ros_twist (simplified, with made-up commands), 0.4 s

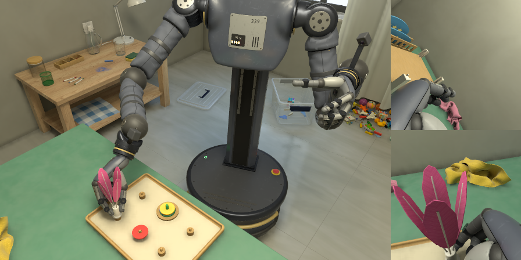R 747 -201 799, 50 44 -75, 65 -76 0, 2, tips 15 34 124, 17 58 125, 7 44 69, -10 40 61, -21 40 55. L 532 217 1086, 55 -83 4, -83 -55 6, 96, tips 15 12 123, 21 -106 124, 4 -106 125, -13 -107 122, -28 -104 102. Camera 1173 157 1446, -76 -25 -61, -31 95 -1

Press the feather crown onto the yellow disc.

right_twist: {linear: {x: -0.023, y: 0.045, z: 0.056}, angular: {x: 0.00, y: 0.00, z: 0.00}}
right_gripper: {position: 0.000}
right_thumb: {thumb_x: 0.000, thumb_y: 0.000, thumb_z: 0.000}
right_index: {index_x: 0.000, index_y: 0.000, index_z: 0.000}
right_middle: {middle_x: 0.000, middle_y: 0.000, middle_z: -0.008}
right_ring: {ring_x: 0.000, ring_y: 0.001, ring_z: -0.007}
right_little: {little_x: -0.002, little_y: 0.002, little_z: -0.006}
left_twist: {linear: {x: 0.000, y: 0.000, z: 0.000}, angular: {x: 0.00, y: 0.00, z: 0.00}}
left_gripper: {position: 0.096}
left_thumb: {thumb_x: 0.000, thumb_y: 0.000, thumb_z: 0.000}
left_index: {index_x: 0.000, index_y: 0.000, index_z: 0.000}
left_middle: {middle_x: 0.000, middle_y: 0.000, middle_z: 0.000}
left_ring: {ring_x: 0.000, ring_y: 0.000, ring_z: 0.000}
left_little: {little_x: 0.000, little_y: 0.000, little_z: 0.000}
